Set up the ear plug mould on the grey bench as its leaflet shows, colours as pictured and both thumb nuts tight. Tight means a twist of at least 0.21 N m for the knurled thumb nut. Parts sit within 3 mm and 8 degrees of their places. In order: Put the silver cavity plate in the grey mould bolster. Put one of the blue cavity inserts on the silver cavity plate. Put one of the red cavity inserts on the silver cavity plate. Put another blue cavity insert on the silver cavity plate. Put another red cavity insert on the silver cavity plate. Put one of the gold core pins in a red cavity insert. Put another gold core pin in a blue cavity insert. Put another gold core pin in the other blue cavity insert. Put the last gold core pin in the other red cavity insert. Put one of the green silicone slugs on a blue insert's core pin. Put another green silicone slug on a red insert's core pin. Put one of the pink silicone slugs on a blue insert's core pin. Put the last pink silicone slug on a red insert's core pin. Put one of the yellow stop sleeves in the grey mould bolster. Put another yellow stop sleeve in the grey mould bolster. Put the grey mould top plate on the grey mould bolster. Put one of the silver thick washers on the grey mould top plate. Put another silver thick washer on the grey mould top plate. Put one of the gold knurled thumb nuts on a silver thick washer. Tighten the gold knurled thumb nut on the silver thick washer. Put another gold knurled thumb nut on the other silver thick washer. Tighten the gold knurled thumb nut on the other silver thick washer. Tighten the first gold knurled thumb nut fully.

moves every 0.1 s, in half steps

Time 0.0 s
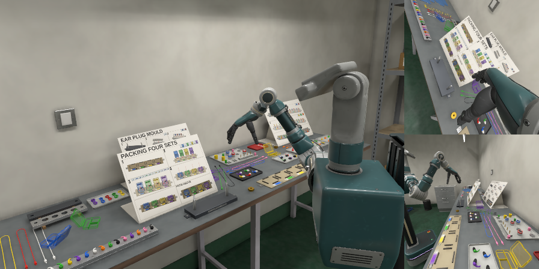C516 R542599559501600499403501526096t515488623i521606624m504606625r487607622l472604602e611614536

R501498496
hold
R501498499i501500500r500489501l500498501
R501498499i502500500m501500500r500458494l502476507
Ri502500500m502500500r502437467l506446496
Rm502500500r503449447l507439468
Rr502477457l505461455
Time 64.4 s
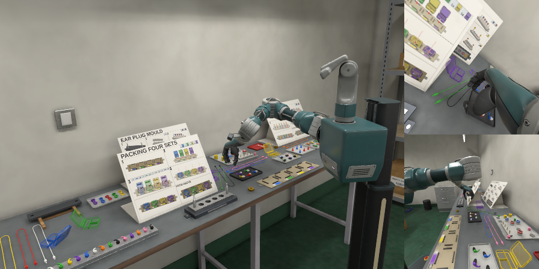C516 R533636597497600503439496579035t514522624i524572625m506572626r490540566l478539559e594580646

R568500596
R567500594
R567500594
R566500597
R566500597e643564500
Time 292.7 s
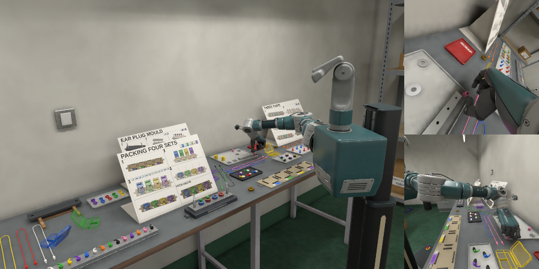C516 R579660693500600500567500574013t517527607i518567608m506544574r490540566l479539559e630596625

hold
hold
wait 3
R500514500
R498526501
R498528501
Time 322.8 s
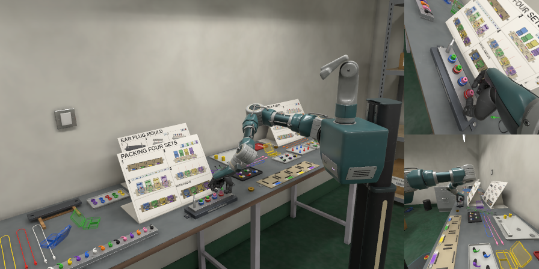C516 R516657553496600501403496525013t517526607i517567607m507543574r490540565l478539558e567583621

R504464498e507478505
R504454498r500500501l501500501e508470503
R504438498
R502424499
R502424499
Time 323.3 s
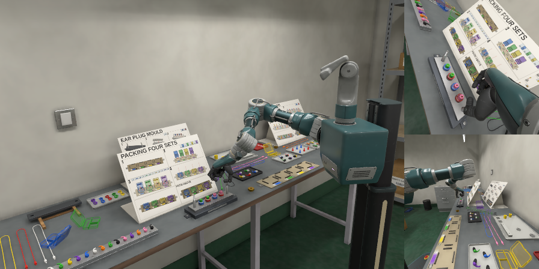C516 R516643553496600501403496525013t517527607i517567607m507543574r490540566l479539559e569576622

R502438499
R503460496
R501480497
hold
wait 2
R504500498t500500501i500501502m500500501
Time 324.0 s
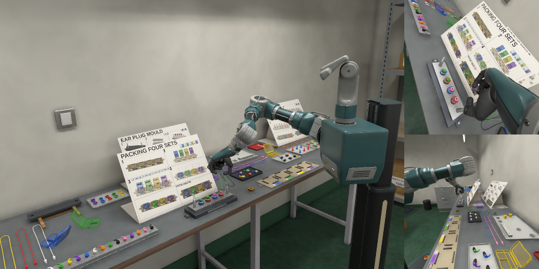C516 R516636553496600501403496525013t517527607i517567607m507543574r490540566l479539559e571572623

Rt501494508i500509511m499501512
Rt501482516i502523517m498510532
Rt500470516i502533514m499538547
Rt500469508i505528505m500560537
Rt498479501i505514499m502545518
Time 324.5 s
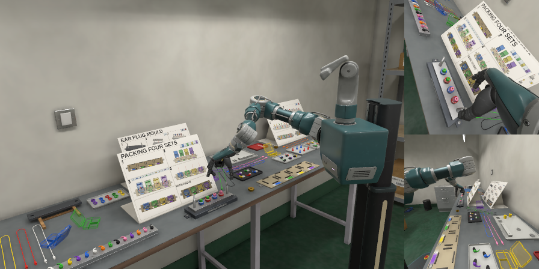C516 R516636553496600501403496525087t518494624i521604625m505589625r490540566l479539559e571572623

Rt498491499i504504499m501526502
Rt498497499m501511500
Rm500507500
hold
R509498486500502500500t500507501i500495501m500493499
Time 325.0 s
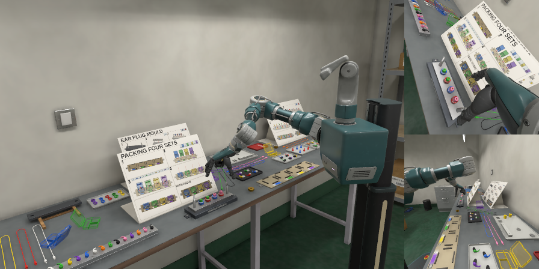C516 R516636553496600501403496525096t515488623i523606624m506606626r490540566l479539559e571572623

R524498467500506500500t500513501i500489501m500489499e482490478
R544500441500510500500t500514501i500488501m500488500e466482452
R559500422500514500500i500488500m500488501
R564500437500520500500t500505501i500489500m500487501
R562498481500526500500i500489500m500488500
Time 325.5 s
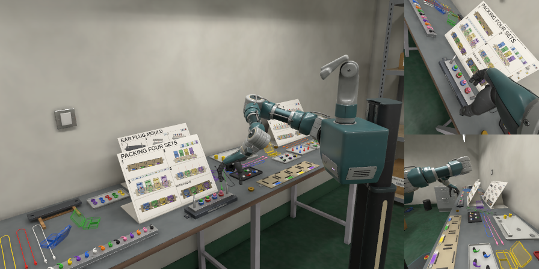C516 R528636539496600501407496537066t516505626i523586626m506585626r490540566l479539559e563569611

R544500538499528498500t499501498i500489500m500488500
R516500584499522498500t499507499i500489500m500488500e541504562
R496500610499518498500t500509500i500490500m500494500e563508587
R490498616499514498500t500510500i500495500m500495500e575516592
R489500614499514498500t500511500i500497500e579522587
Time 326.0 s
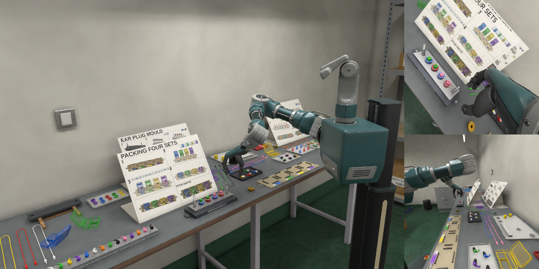C516 R530636563498600501415498553043t515514625i523573626m506573626r490540566l479539559e573571625

R489500614502514499500t500502500e581522578
R489500614502514499500t500503499i500496499m500497499r500500499e583522569
R489500614500516500500t500502500i500499500m500500499r501500500e584524562
R489500614500516500500i500499500m500499500r501500500
R490498616500516500500t500507500i500498500m500498500r500500499l500500499
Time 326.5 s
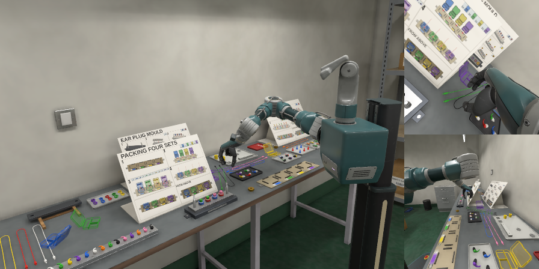C516 R527636592499600501423498563036t515519625i523570625m506570625r491540566l479539559e593577642

R490500616500514500500t500503500i500501500m500501500r499500500l500500501
R490500616500514500500l500500501
R491500613500514500500l500500501
R489498614500516500500
R489498614500514500500e545514513
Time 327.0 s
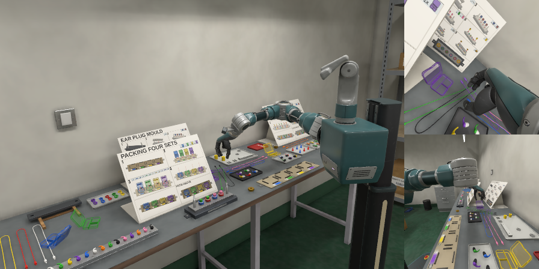C516 R523636622499600500431499573034t515522625i523571625m506572625r490540566l479539560e610584650

R489498614500514500500
R489498614500514500500
R489500614500516500500
R490498616502516499500
R489498614503514501500
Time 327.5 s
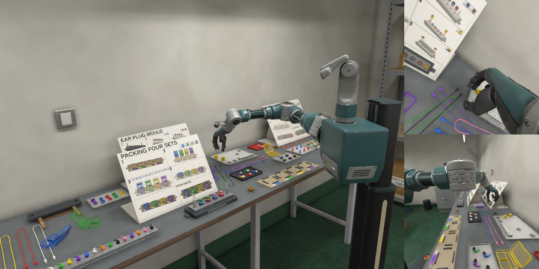C516 R520636652501600500441500581034t515522625i523571625m506572625r490540566l479539560e616587652

R491498613501514502500
R491498613501516502500
R491502613500516500500
R487512610500514500500e469488492
R491536590500512500500e469488492
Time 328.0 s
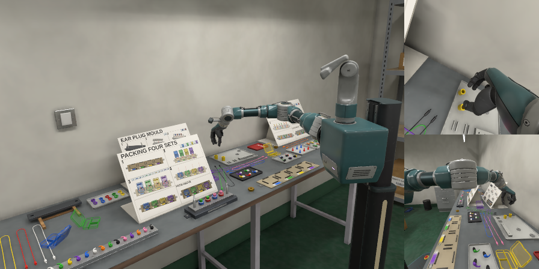C516 R517639681501600499452501588034t515522625i523571625m506572625r490540566l479539560e613586651

R494564562501508502500
R500580530503504501500
R500572509
R501546497
R502520495
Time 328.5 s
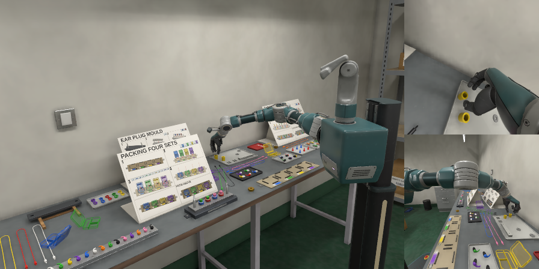C516 R516654687501600500454501589034t515522625i523571625m506572625r490540566l479539560e609587650

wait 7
R503496496
hold
hold
hold
hold
hold
hold
R499516498
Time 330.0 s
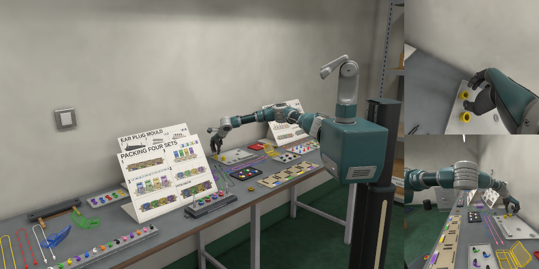C516 R516654687500600500454500589034t515522625i523571625m506572625r490540566l479539560e609587650

R499530498
R499534498
R501522497501500502500
R504512498
R504502498
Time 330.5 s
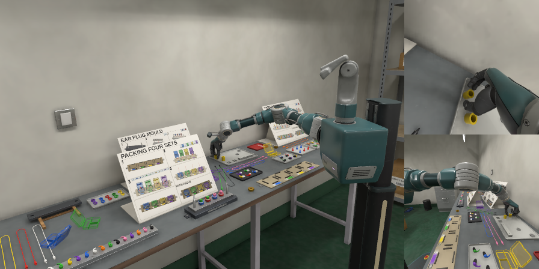C516 R515661687500600500454500589034t515522625i523571625m506572625r490540566l479539560e607589649

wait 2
Rt500504500i500497500m500498500
Rt500506500i500495500m500496500
Ri500495500m500496500
Rt500505500i500495500m500496500
Rt500505500i500495500m500496500
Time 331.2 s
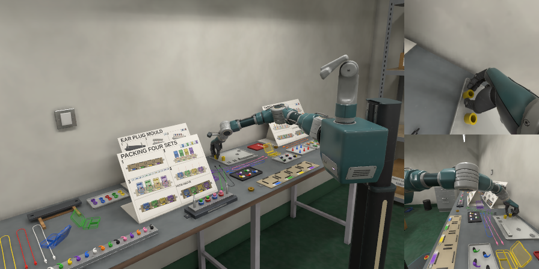C516 R515661687500600500454500589023t515528625i523566625m506567625r490540566l479539560e607589649

Ri500495500m500496500
Rt500499500i500495500m500496500
Rm500496500
Ri500500499m500496500
Rm500495500
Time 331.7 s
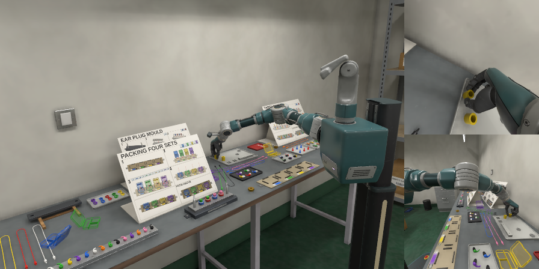C516 R515661687500600500454500589017t515528625i523561626m506561625r490540566l479539560e607589649

Rt500501500i500501500m500498500
Rt501508499i500496500m500498499r500500499l500500499
Rt501512497i499494499m500497498r500500497l501500497
Rt500509498
R503496496t500509497m500496498r500500497l501500497
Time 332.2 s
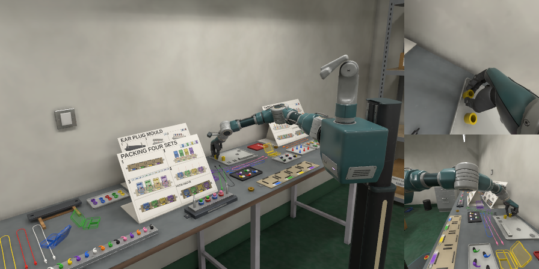C516 R515661687500600500454500589014t515530625i523560625m506560625r490540564l479539557e607589649

R503482496t501511497i499494498m500495498r500500497l501500497
R504464498
R504442498r500500497l500500498
R503424496r500501497l500500498
R508404489l500500498
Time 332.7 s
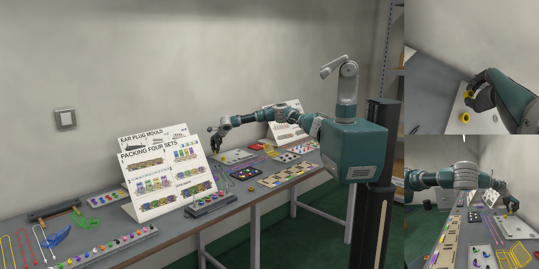C516 R515651687500600500454500589014t515531624i523560625m506560625r490540560l479539554e609587650

R518396477
R540416450t501512496m499494497r500501498l500501498
R560448424t501514496i499493498
R571478407t501516495i499492497m500493497r500501498
R574494399m500493497r500501499l500501499
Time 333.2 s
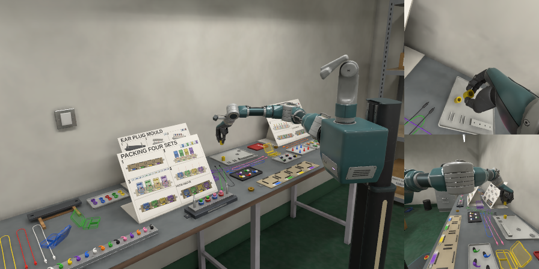C516 R526633674499600501454499589013t515531624i524560625m506560625r490541557l478540551e622589653

R574500396
R575502398r500501499l500501500
R575502398
R575502398
R566502393e525522496
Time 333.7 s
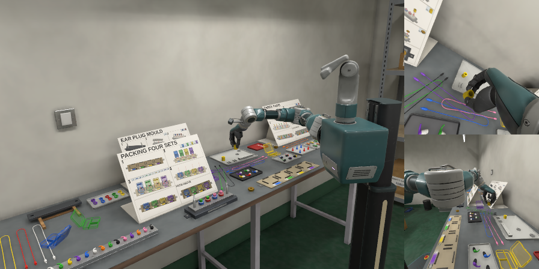C516 R544633649499600501454499589013t515531624i524559625m506560625r490543556l478542551e635594653

R553502389e502516499
R521500383499498498500
R490500381499496498500
R460500383499494498500
R442500388
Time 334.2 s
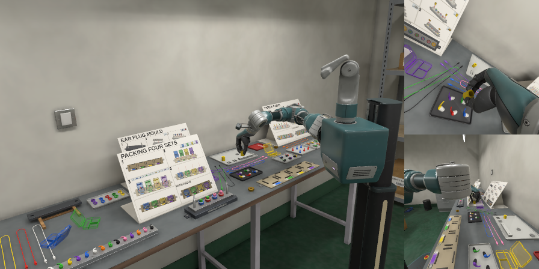C516 R548633621499600501452499588013t515531624i524559625m506560625r490543556l478542551e623589653

R434498395500496500500
R432496395498494501500
R433496397498494501500
R433496397498494501500e387458435
R433496397501494502500e396460430
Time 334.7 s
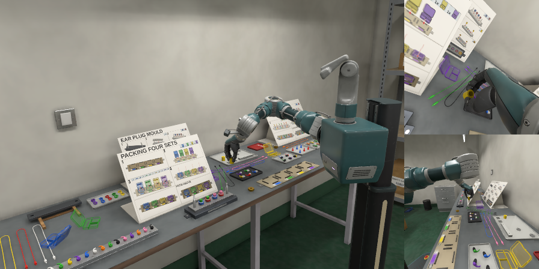C516 R530633594499600500449499586013t515531624i524559625m506560625r490543556l478542551e590575640

R433494397501494502500
R435496396
R433496397499496503500
R433498397499494503500e425492413
R433496397499494503500e434490408
